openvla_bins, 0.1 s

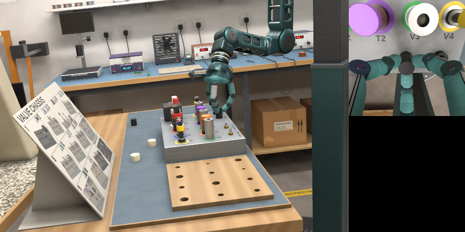R 153 -29 1395, 3 96 29, 44 -27 86, 18, tips 0 -18 153, 15 8 152, -15 9 152. Base. Camera 452, -10 -96 -26

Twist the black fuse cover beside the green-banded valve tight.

128 128 128 128 142 133 35 128 126 128 129 129 128 127 129 128 128 128 128
